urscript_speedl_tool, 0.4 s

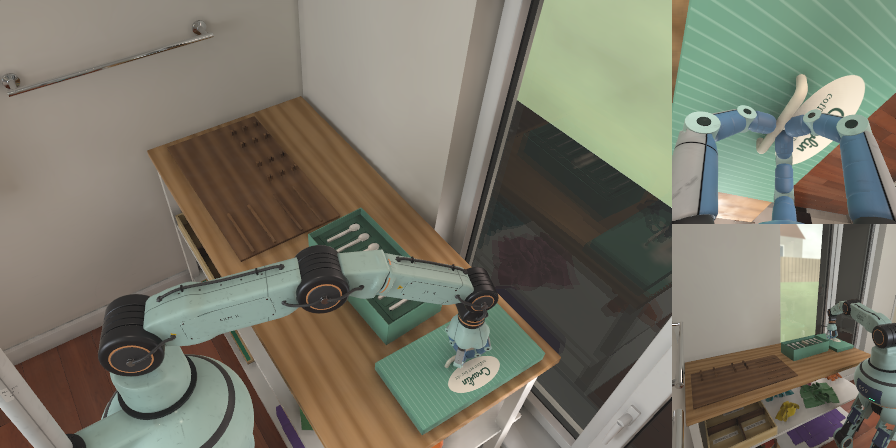R 304 1226 694, 4 100 -6, 52 -8 -85, 8, tips 0 -17 133, 8 5 133, -8 5 133. Base. Camera 1274, 0 73 68, 100 0 0

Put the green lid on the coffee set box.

speedl(in_tool([0.000, 0.002, -0.024, 0.00, 0.00, 0.00]), a=5)
rq_move(242)
set_thumb([0.000, 0.047, -0.033])
set_index([-0.052, -0.030, -0.059])
set_middle([0.053, -0.030, -0.058])
set_base([0.000, 0.000, 0.000])
